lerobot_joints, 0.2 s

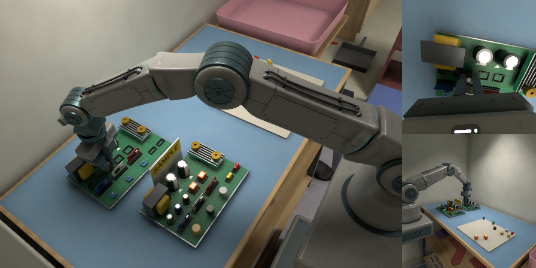R joints -16 62 6 55 -5 63 10, 707 220 43, 0 0 -100, 20 -98 0, 14. Torso joints 458. Base. Camera 164 503 774, 39 -52 -76, -84 -54 -6
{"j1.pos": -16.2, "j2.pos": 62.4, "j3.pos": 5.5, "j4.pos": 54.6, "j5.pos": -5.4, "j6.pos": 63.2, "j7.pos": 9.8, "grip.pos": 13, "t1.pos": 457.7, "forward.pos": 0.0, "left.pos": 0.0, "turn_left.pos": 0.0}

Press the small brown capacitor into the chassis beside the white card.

{"j1.pos": -16.3, "j2.pos": 62.5, "j3.pos": 5.5, "j4.pos": 54.5, "j5.pos": -5.4, "j6.pos": 63.1, "j7.pos": 9.9, "grip.pos": 0, "t1.pos": 457.7, "forward.pos": 0.2, "left.pos": 0.0, "turn_left.pos": 0.0}
